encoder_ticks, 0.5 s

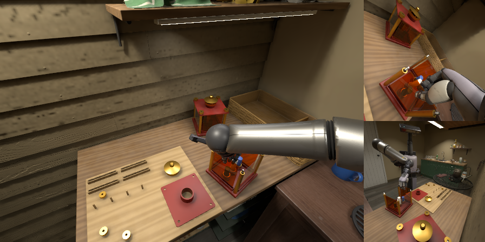R joints 137 36 42 114 -99 -75 114, 500 -166 144, 0 -2 -100, 71 -70 1, 1, tips 13 32 105, 18 45 106, 4 46 105, -11 43 102. Torso joints 738. Base. Camera 137 -4 595, 79 -2 -61, -2 -100 0
3602,2455,2523,3349,924,1189,3342,1,13,32,105,18,45,106,4,46,105,-11,43,102,738,0,0,2048

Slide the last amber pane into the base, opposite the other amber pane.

3603,2451,2524,3352,930,1182,3355,0,12,37,104,17,41,104,4,45,105,-10,41,102,739,0,0,2048
